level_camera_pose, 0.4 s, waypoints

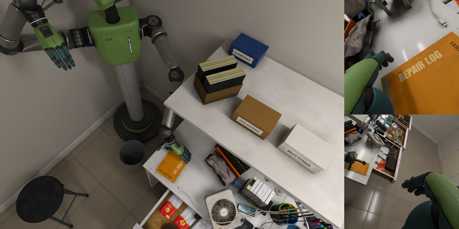R -425 644 633, 0 100 0, 62 0 -78, 96, tips 15 -12 123, 21 106 124, 4 106 125, -13 107 122, -28 104 102. L 60 1304 429, -4 100 -5, -83 0 56, 96, tips 15 36 106, 21 -130 107, 4 -130 108, -13 -131 105, -30 -124 85. Camera 2094, 2 87 49, 100 -3 0
R394661408500600500562500422096t500500500i500500500m500500500r500500500l500500500 L515826357496600495417500556096t500500500i500500500m500500500r500500500l500500500

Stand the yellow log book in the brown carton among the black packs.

L517833355493599491417499556096l500499499
